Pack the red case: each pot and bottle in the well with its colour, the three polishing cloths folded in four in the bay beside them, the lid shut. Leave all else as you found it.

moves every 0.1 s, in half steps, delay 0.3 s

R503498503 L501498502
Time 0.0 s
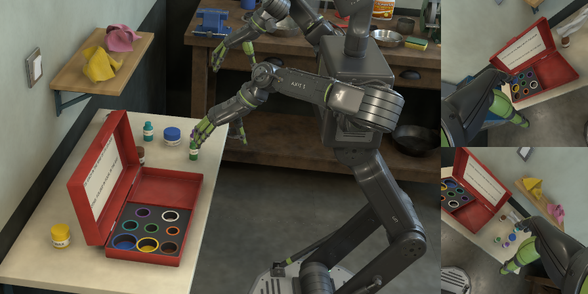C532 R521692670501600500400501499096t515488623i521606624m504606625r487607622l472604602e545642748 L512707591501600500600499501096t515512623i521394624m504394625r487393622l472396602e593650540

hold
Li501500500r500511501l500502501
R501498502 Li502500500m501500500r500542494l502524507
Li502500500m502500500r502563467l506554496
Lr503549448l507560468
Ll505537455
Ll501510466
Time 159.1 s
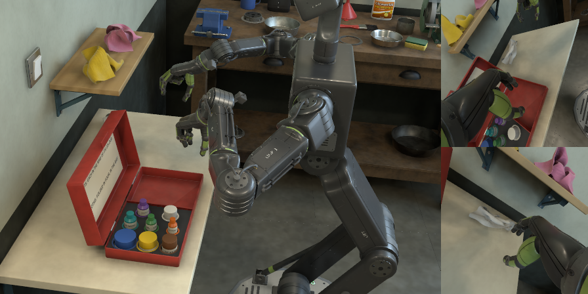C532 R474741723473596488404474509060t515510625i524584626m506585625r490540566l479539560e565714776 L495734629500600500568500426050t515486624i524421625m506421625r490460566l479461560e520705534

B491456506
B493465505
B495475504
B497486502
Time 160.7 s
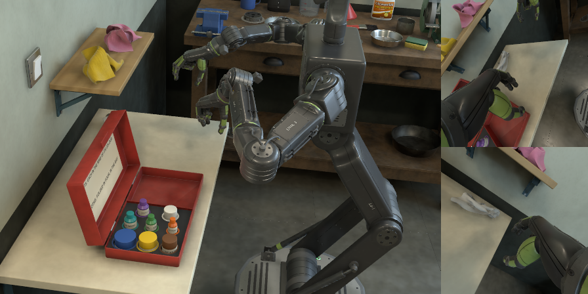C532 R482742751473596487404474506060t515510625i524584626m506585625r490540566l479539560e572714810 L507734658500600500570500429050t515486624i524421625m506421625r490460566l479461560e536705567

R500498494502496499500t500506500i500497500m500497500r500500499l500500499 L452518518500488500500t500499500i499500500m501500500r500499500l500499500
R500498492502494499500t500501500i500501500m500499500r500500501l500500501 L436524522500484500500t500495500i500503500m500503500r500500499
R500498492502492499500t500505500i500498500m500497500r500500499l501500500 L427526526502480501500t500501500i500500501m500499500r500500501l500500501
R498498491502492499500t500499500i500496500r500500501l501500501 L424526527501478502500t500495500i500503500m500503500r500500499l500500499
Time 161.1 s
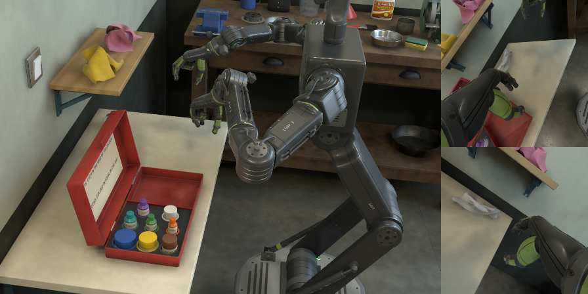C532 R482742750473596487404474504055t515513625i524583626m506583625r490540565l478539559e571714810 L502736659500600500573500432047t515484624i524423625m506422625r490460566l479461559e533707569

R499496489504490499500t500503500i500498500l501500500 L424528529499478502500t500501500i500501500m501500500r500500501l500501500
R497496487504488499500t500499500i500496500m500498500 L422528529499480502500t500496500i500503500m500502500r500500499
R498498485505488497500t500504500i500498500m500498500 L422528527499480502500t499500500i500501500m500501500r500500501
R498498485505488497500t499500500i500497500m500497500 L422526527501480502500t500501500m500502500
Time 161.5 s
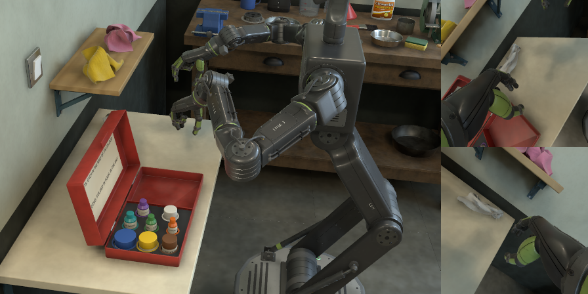C532 R481742749475596488403475498049t515516625i524580626m506580625r490540566l479539559e570714809 L485742665500600500583500444041t515480624i524425626m506424625r490460566l479461559e526712578

R496496484505486497500t500505499r500500499 L425526525501480502500t500501500e471506552
R496498484505486497500t500501500i500497500m500497500r499500500 L430526522501482502500
R498498485506486500500t500504500r500500499 L433524519501486502500t500499500i500501500
R498498485506486500500t500499500i500499500m501500500r500500501 L438524514500488500500m500501500
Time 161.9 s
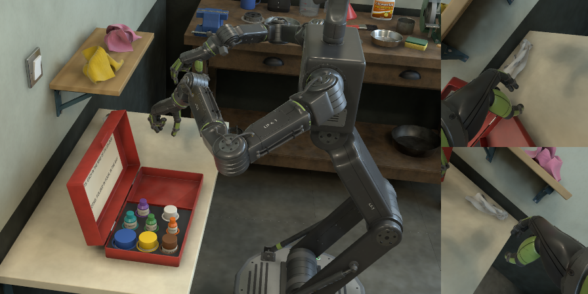C532 R480742746478597490403477488044t515518625i524578626m506577625r490540566l479539559e567714808 L468749672500600500590500457039t515480624i524426626m506426625r490460566l478461560e519716589

R498496485505488497500i500499500m500499500 L443522512500490500500m499500500
R498496485505488497500 L445522512501492502500m500501500
R498498485504490499500 L445522510501492502500i500501500
R499498489502492499500 L445522510499492502500t500495499i500503499m500502499r500500499l500499499
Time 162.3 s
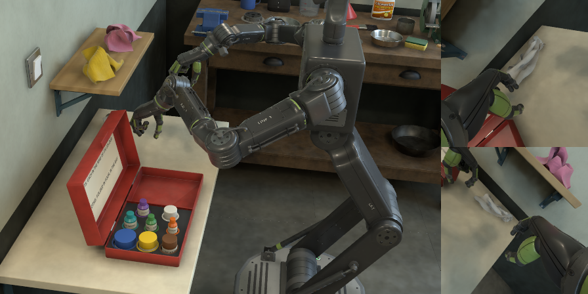C532 R479742743480598491405479478039t515521624i524575626m506575625r490540566l479539559e564714807 L455754675501600500594499466038t515480624i524427626m507426625r490460566l478461560e514717600

R498498491502492499500 L445520510499492502500t500499500i500501500m500501500l500499500
R500498492502494499500 L454520508499492502500i500499500
R500498492502494499500 L463516507501494502500
L474510505501496502500
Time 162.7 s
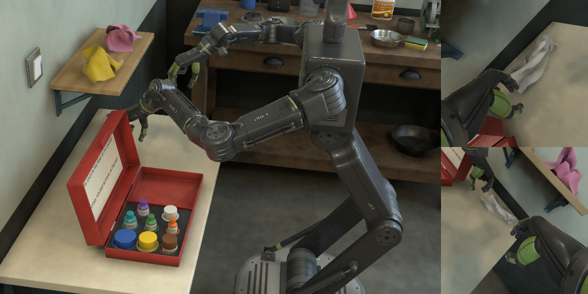C532 R478741741483598493407481470040t515519624i524575626m506574625r490540566l479539559e561714806 L441760678501600500596499472034t515477624i524429625m506428625r490460566l478461559e512718609

R502496494502498501500 L483506502500496500500
L492502500500498500500
hold
hold
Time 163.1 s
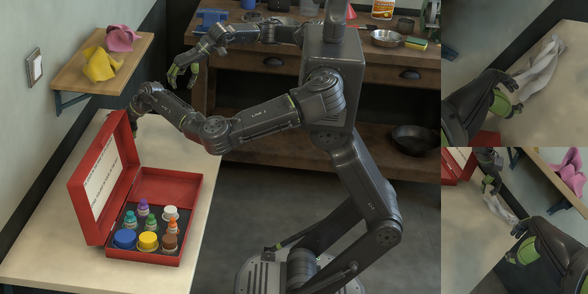C532 R478742740484598494408482466040t515519624i524575626m506574625r490540566l479539559e560714805 L434764680500600500597500476036t515478624i524428625m506428625r490460566l478460560e510718617

hold
hold
hold
L503498495
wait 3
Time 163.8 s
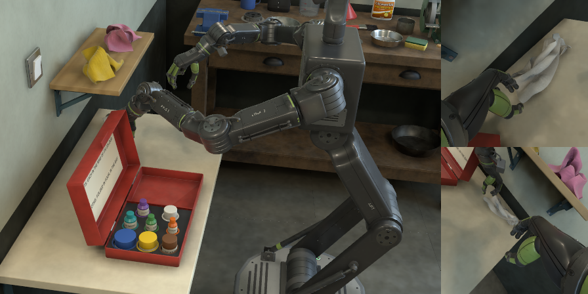C532 R478742739483598494408482466040t515519624i524575626m506574625r490540566l479539559e560714805 L433764680500600500597500477036t515478624i524427625m506428625r490460566l478460560e509718618

L502500501
L501504502
L501512504
L500516506
L500522508
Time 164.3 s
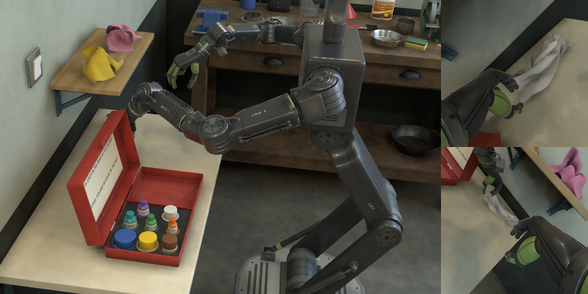C532 R478742739483598494408482466040t515519624i524575626m506574625r490540566l479539559e560714805 L433764680500600500597500477036t515478624i524427625m506428625r490460566l478460560e510718618

L500524508
L502524509
L502522509
L501520504e499502512
